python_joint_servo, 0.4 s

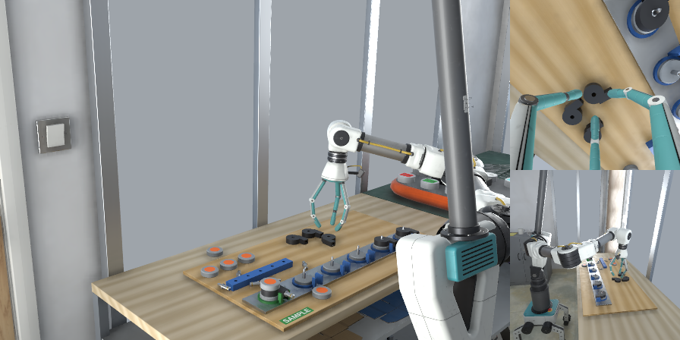R joints 108 48 -81 93 99 -99 -73, 675 -258 69, -1 10 -99, -50 86 10, 52, tips 0 -32 200, 28 16 200, -29 16 200. Torso joints 194. Base. Camera -555 967 742, 77 -58 -28, -60 -80 1
arm.servo_j([1.888, 0.832, -1.418, 1.622, 1.732, -1.735, -1.270])
arm.gripper.move(0.052)
arm.move_thumb(0.000, -0.032, 0.200)
arm.move_index(0.028, 0.016, 0.200)
arm.move_middle(-0.029, 0.016, 0.200)
torso.move(0.194)
base.move(0.000, 0.000, 0.000)

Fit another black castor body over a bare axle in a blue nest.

arm.servo_j([1.831, 0.851, -1.426, 1.653, 1.693, -1.674, -1.264])
arm.gripper.move(0.049)
arm.move_thumb(0.000, -0.031, 0.200)
arm.move_index(0.025, 0.014, 0.200)
arm.move_middle(-0.025, 0.015, 0.200)
